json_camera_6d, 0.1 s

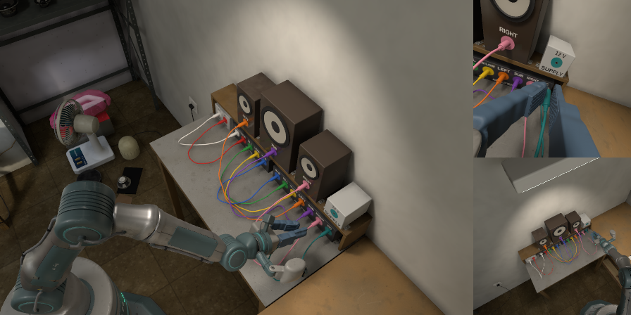R 189 216 1110, 84 -12 53, 49 58 -65, 10. Base. Camera 1167, -3 -62 -78
{"arm": {"position": [0.189, 0.216, 1.110], "rotation": [0.237, -0.804, -0.545, 0.493, 0.583, -0.646], "gripper": 0.010}, "base": [0.000, 0.000, 0.000]}

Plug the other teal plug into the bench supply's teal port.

{"arm": {"position": [0.235, 0.196, 1.113], "rotation": [0.225, -0.804, -0.550, 0.483, 0.582, -0.654], "gripper": 0.000}, "base": [0.000, 0.000, 0.000]}
